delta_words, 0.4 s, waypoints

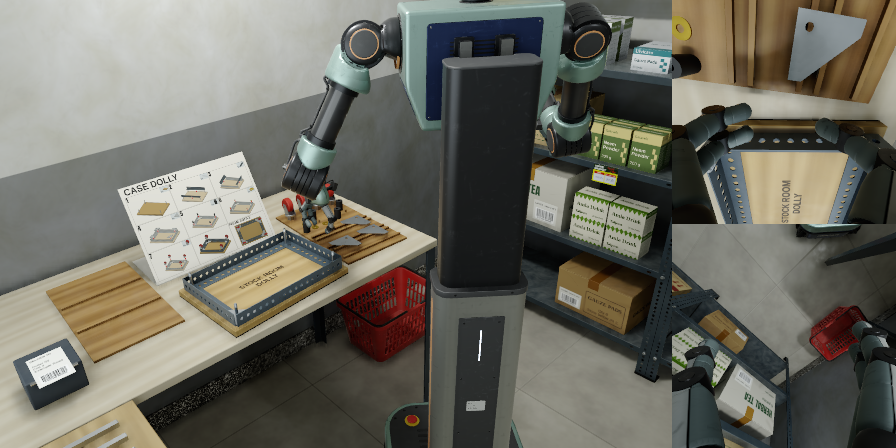R 584 673 1730, 0 100 0, -100 0 0, 126, tips 0 -75 146, 12 74 147, -12 74 147. L -98 814 1555, 0 100 -1, 67 -1 -74, 58, tips 0 38 136, 12 -37 137, -12 -37 137. Base. Camera 895, -3 46 89, 100 6 0

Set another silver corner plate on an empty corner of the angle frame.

R right 0 tipaway 0t500500500i500500500m500500500 L right 52 down 16 away 16 cw 40 open 1t500500500i500500500m500500500 B500500500
